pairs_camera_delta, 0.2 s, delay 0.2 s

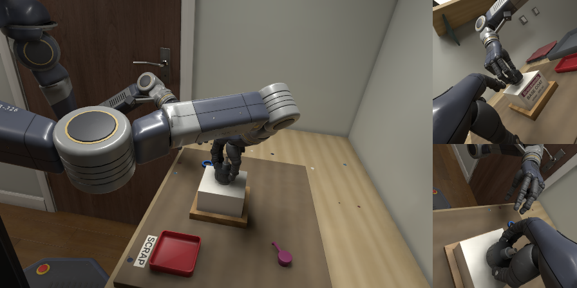R 22 63 669, -9 86 50, -48 -47 74, 41, tips 15 18 124, 24 73 126, 6 74 125, -10 43 56, -22 42 51. L -75 -3 780, 34 94 7, -63 17 76, 96, tips 15 12 123, 24 -104 125, 6 -106 125, -10 -40 66, -21 -39 60. Base. Camera 514, 8 -87 -49

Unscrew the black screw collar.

R: position x=+0 y=+1 z=-1 rotation rx=+0.3 ry=-4.3 rz=-2.4 grip=-15 thumb thumb_x=+4 thumb_y=+40 thumb_z=-14 index index_x=-3 index_y=-22 index_z=-6 middle middle_x=-1 middle_y=-22 middle_z=-8 ring ring_x=+0 ring_y=+0 ring_z=+0 little little_x=+0 little_y=+0 little_z=+0 | L: position x=+0 y=+0 z=+0 rotation rx=+0.0 ry=-0.1 rz=+0.0 thumb thumb_x=+0 thumb_y=+0 thumb_z=+0 index index_x=+0 index_y=-2 index_z=-1 middle middle_x=+0 middle_y=+1 middle_z=+0 ring ring_x=+0 ring_y=+0 ring_z=+0 little little_x=-1 little_y=+0 little_z=+0 | base forward=+0 left=+0 turn_left=+0.0
